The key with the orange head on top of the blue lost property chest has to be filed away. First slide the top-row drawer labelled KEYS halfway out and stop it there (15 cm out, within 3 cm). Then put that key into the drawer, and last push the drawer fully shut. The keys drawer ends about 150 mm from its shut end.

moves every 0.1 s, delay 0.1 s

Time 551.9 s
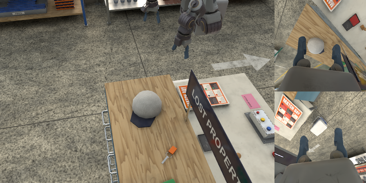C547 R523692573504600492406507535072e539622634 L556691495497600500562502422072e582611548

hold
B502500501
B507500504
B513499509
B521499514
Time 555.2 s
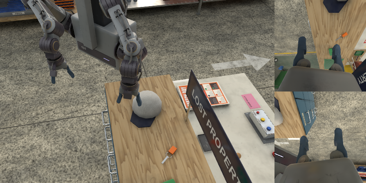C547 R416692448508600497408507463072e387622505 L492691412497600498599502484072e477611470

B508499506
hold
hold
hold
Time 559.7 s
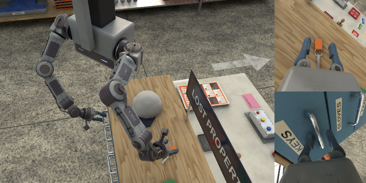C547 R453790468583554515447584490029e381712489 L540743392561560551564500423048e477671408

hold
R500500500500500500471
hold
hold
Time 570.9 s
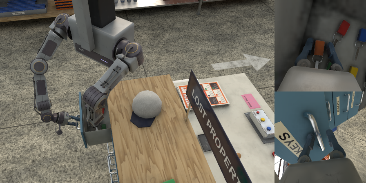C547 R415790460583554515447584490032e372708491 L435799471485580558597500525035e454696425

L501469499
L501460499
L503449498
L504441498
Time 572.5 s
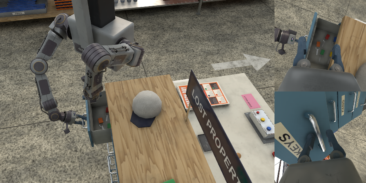C547 R429791463583554514447584490031e374709490 L440742469484580558597501525072e463640425

R560500513
R558499513
R549499511
R539499509
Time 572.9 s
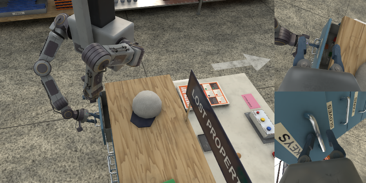C547 R445791466583554514447584490031e378711489 L440742469485580558597500525072e463640425

R527499506
R519499505
R515499504
R514500504
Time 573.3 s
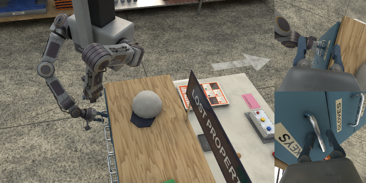C547 R453791467583554514447584490031e381712489 L440742469485580558597500525072e463640425

R514500504
R514500504
hold
hold
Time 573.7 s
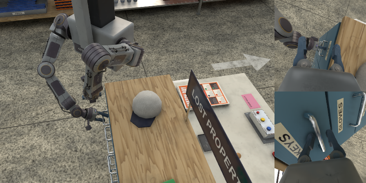C547 R454791468583554514447584490031e382713489 L439742469484580558597501525072e463640425

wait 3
L506500501
L508501501
L508501501
hold
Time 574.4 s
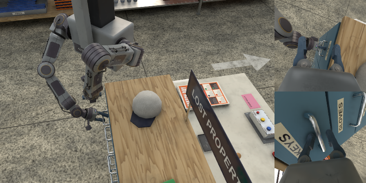C547 R454791468583554514447584490030e382713489 L440742469484580558597501525072e463640424

hold
hold
R507499502
R499497501
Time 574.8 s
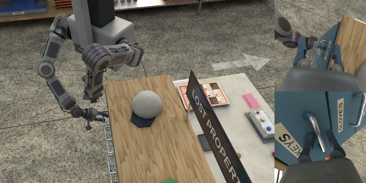C547 R454791468583554514447584490030e382713489 L440742469484580558597501525072e463640424

R487491498
R474484496500499500540
R459477492500500501540
R453472491
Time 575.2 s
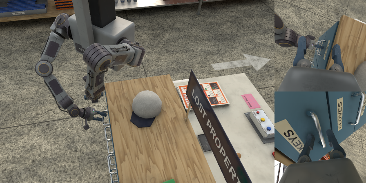C547 R450787467583554515447584489033e379711489 L442742469485580558597500525072e464640424

R456472491
R461474492
R469480494
R478485496
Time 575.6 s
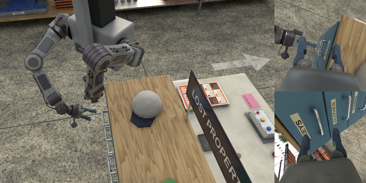C547 R434778464583554515446584490069e366700490 L441742469485580558597500525072e464640424

R487492498
hold
hold
hold
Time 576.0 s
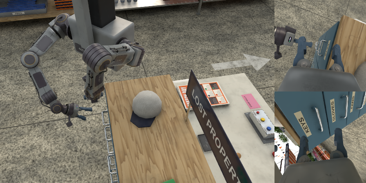C547 R431776464583554515447584490072e364698491 L441742469485580558597500525072e464640424

hold
hold
hold
hold
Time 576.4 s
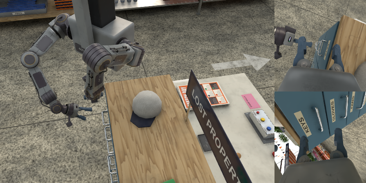C547 R431776464583554515447584490072e364698491 L441742469485580558597500525072e463640424

hold
hold
hold
hold
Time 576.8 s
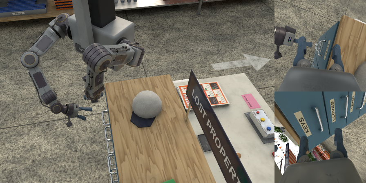C547 R431776464583554515447584490072e364698491 L441742469485580558597500525072e463640424

done
